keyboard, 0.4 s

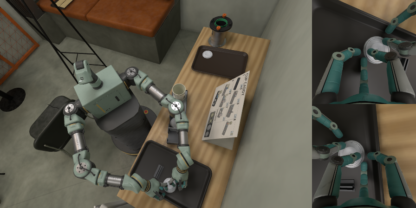R -121 1105 -20, 50 85 -15, -80 39 -46, 20, tips 0 -18 146, 16 9 146, -16 9 147. L -41 1105 15, -23 85 -47, -87 -39 -29, 19, tips 0 18 146, 15 -9 146, -15 -9 147. Base. Camera 1130, -13 89 44, 99 15 0

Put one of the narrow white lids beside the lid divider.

R> d2 L> a2
